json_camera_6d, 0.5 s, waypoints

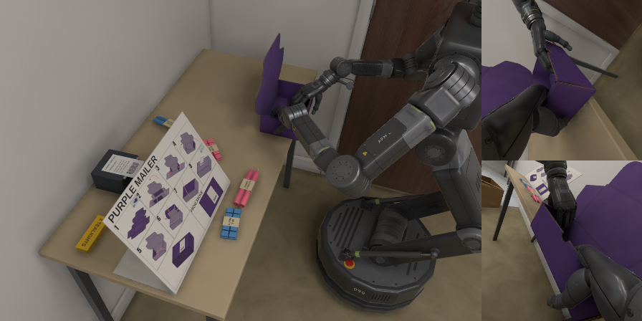R 259 -196 1573, -24 77 59, -88 9 -47, 76, tips 15 1 124, 21 92 125, 4 92 125, -13 93 121, -28 94 107. L 137 -116 1461, -44 47 76, -33 70 -63, 4, tips 15 -39 123, 21 -58 124, 4 -58 124, -12 -59 121, -27 -59 109. Base. Camera 1769, 1 -70 -71
{"right": {"position": [0.259, -0.196, 1.573], "rotation": [0.416, 0.630, -0.655, -0.878, 0.090, -0.471], "gripper": 0.076, "thumb": [0.015, 0.001, 0.124], "index": [0.021, 0.092, 0.125], "middle": [0.004, 0.092, 0.125], "ring": [-0.013, 0.093, 0.121], "little": [-0.028, 0.094, 0.107]}, "left": {"position": [0.137, -0.116, 1.461], "rotation": [0.835, 0.529, 0.152, -0.333, 0.704, -0.627], "gripper": 0.004, "thumb": [0.015, -0.039, 0.123], "index": [0.021, -0.058, 0.124], "middle": [0.004, -0.058, 0.124], "ring": [-0.012, -0.059, 0.121], "little": [-0.027, -0.059, 0.109]}, "base": [0.000, 0.000, 0.000]}

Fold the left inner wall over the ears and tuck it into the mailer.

{"right": {"position": [0.266, -0.185, 1.586], "rotation": [0.416, 0.618, -0.667, -0.892, 0.133, -0.433], "gripper": 0.061, "thumb": [0.015, 0.001, 0.124], "index": [0.021, 0.092, 0.125], "middle": [0.004, 0.072, 0.124], "ring": [-0.013, 0.093, 0.122], "little": [-0.028, 0.094, 0.108]}, "left": {"position": [0.137, -0.123, 1.455], "rotation": [0.836, 0.526, 0.157, -0.330, 0.710, -0.622], "gripper": 0.000, "thumb": [0.018, -0.066, 0.110], "index": [0.020, -0.047, 0.119], "middle": [0.004, -0.050, 0.120], "ring": [-0.012, -0.057, 0.120], "little": [-0.027, -0.057, 0.109]}, "base": [0.000, 0.000, 0.000]}
